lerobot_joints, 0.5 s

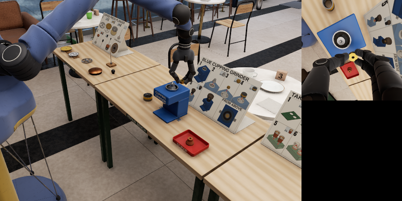R joints 123 15 98 95 69 30 -144, 509 -851 1024, 1 -1 -100, 51 -86 1, 15, tips 0 -19 176, 15 18 178, -15 19 178. Torso joints 590. Base. Camera -725 -1130 1683, 79 29 -53, 36 -93 2
{"j1.pos": 123.3, "j2.pos": 15.0, "j3.pos": 97.8, "j4.pos": 95.0, "j5.pos": 69.0, "j6.pos": 29.6, "j7.pos": -144.3, "grip.pos": 10, "thumb_x.pos": 0.0, "thumb_y.pos": -18.5, "thumb_z.pos": 176.0, "index_x.pos": 15.2, "index_y.pos": 17.8, "index_z.pos": 177.9, "middle_x.pos": -15.2, "middle_y.pos": 19.3, "middle_z.pos": 178.0, "t1.pos": 589.8, "forward.pos": 0.0, "left.pos": 0.0, "turn_left.pos": 0.0}

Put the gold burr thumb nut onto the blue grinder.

{"j1.pos": 121.5, "j2.pos": 9.8, "j3.pos": 97.2, "j4.pos": 100.2, "j5.pos": 70.9, "j6.pos": 27.8, "j7.pos": -159.3, "grip.pos": 0, "thumb_x.pos": 0.0, "thumb_y.pos": -4.9, "thumb_z.pos": 170.2, "index_x.pos": 15.2, "index_y.pos": 6.9, "index_z.pos": 174.0, "middle_x.pos": -15.2, "middle_y.pos": 8.2, "middle_z.pos": 174.4, "t1.pos": 588.8, "forward.pos": 0.0, "left.pos": 0.2, "turn_left.pos": 0.0}
